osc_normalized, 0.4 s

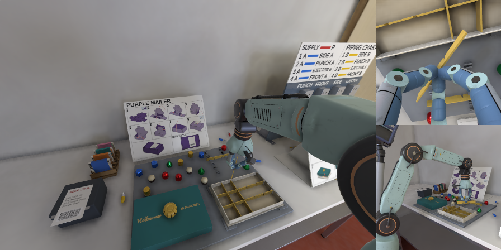R 482 17 939, 0 0 -100, 45 90 0, 0, tips 0 -9 146, 5 4 146, -6 4 146. Base. Camera 88 210 1367, 86 0 -51, 0 -100 0

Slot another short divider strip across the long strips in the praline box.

[-0.191, -0.080, -0.002, 0.004, 0.001, 0.442, 0.90, 0.000, 0.000, 0.000, 0.000, 0.000, 0.000, 0.000, 0.000, 0.000, 0.000, 0.000, 0.000]
